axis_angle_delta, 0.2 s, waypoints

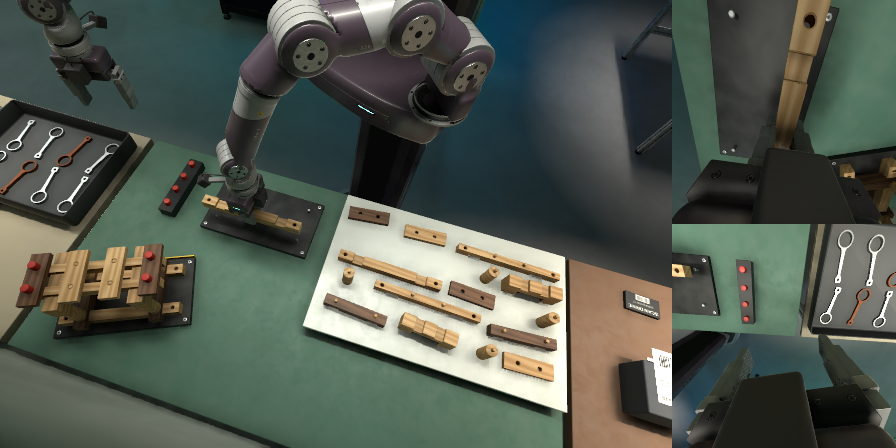R 511 -397 224, 0 0 -100, 64 -77 0, 94. L 439 -32 43, 0 0 -100, 90 43 0, 24. Base. Camera 650 388 819, -38 -28 -88, -67 74 5

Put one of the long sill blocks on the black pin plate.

right position: 0.0 0.0 0.0; rotation: 0.20 -0.40 -0.89 0.7
left position: 1.0 -1.5 -0.3; rotation: -0.81 -0.59 -0.01 0.5; gripper: 1.4
base: 0.0 0.0 -0.1
